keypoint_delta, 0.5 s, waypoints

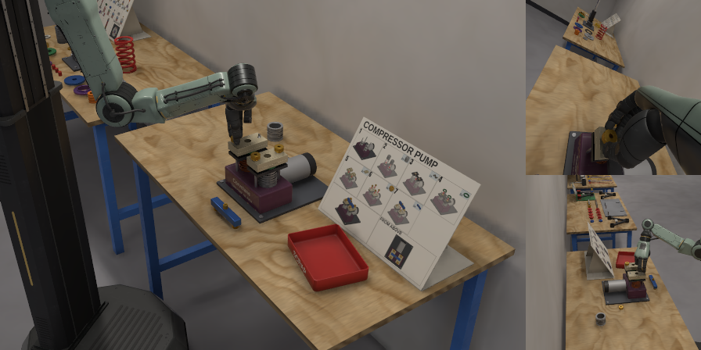R -84 906 1636, 0 100 1, -7 -1 100, 18, tips 18 37 148, 31 75 150, 7 73 149, -14 52 67. Base. Camera 1103, 0 54 84, 100 1 0

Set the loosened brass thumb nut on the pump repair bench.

R501474494497500513504500483t505517495i498489496m500494498r500500500 B500500500
